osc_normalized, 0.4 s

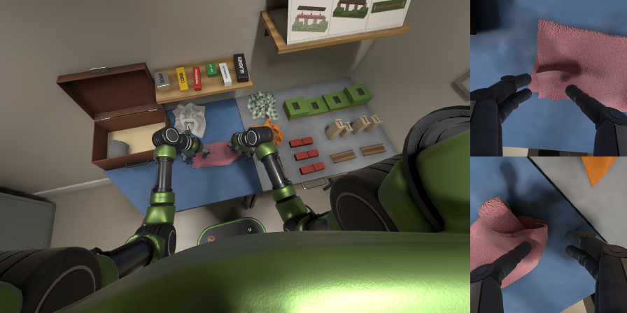R 458 -130 44, 1 0 -100, -67 -74 -1, 46, tips 0 -32 145, 12 31 147, -12 31 147. L 485 71 44, 0 -1 -100, 3 -100 1, 46, tips 0 32 146, 12 -31 146, -12 -31 147. Base. Camera 91 -14 869, 40 -10 -91, -24 -97 0

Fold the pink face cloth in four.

[0.043, -0.081, 0.114, 0.137, -0.069, 0.358, 0.27, 0.000, 0.000, 0.000, 0.000, 0.000, 0.000, 0.000, 0.000, 0.000, 0.056, 0.047, 0.115, -0.098, 0.002, 0.002, 0.24, 0.000, 0.000, 0.000, 0.000, -0.009, 0.000, 0.000, -0.007, 0.000, 0.000, 0.000, 0.000]
